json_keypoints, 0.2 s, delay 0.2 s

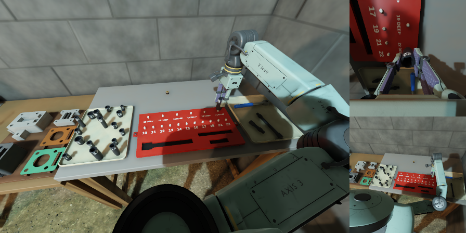R 652 -301 83, 0 0 -100, 100 -2 0, 28. Base. Camera 235 -13 459, 68 -11 -73, -16 -99 0
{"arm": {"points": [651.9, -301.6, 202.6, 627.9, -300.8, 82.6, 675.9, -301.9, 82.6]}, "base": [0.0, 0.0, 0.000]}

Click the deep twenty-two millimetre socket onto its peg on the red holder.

{"arm": {"points": [652.0, -301.3, 185.0, 641.9, -300.8, 65.0, 662.1, -301.3, 65.0]}, "base": [-0.2, 0.2, 0.000]}
